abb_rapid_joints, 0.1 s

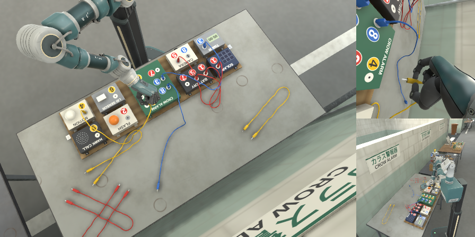R joints 22 114 -90 139 -43 -49 82, 271 -433 141, 30 -61 -73, 90 44 0, 0, tips 17 35 106, 23 55 108, 7 45 63, -10 43 56, -22 41 51. Torso joints 793. Base. Camera 512 -670 1187, -9 22 -97, 91 40 0
MoveAbsJ [21.6,114.3,-90.2,139.1,-43.0,-48.8,81.6], vmax, fine, tool0;
g_MoveTo 0.0;
Set_thumb [16.8,35.3,106.2];
Set_index [23.3,55.3,107.7];
Set_middle [6.7,44.9,62.6];
Set_ring [-9.9,43.3,55.8];
Set_little [-21.7,41.5,50.7];
Set_torso [792.5];
Set_base [0.0,0.0,0.0];

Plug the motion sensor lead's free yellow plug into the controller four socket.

MoveAbsJ [19.4,107.5,-101.1,135.0,-63.2,-60.3,80.1], vmax, fine, tool0;
Set_thumb [18.5,43.5,101.9];
Set_index [20.6,47.8,102.8];
Set_middle [6.7,45.7,61.8];
Set_ring [-10.1,43.5,55.7];
Set_little [-21.3,41.5,50.6];
